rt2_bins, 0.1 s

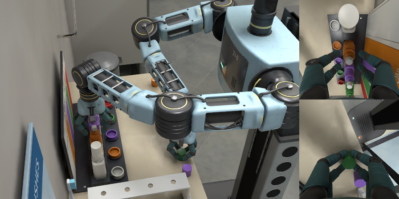R 261 37 825, 0 0 -100, -92 40 0, 5, tips 18 -11 130, 19 10 130, -19 13 130, -19 -13 130. L 552 -6 960, 1 0 -100, 100 0 1, 41, tips 19 29 130, 19 -28 130, -19 -28 130, -19 29 130. Base. Camera 509 823 1789, -13 -74 -66, -99 17 0

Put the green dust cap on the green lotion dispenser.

0 128 128 128 128 128 128 255 128 128 128 128 128 128 128 128 128 128 128 128 119 141 138 128 128 128 172 128 128 128 128 128 128 128 128 128 128 128 128 128 128 128
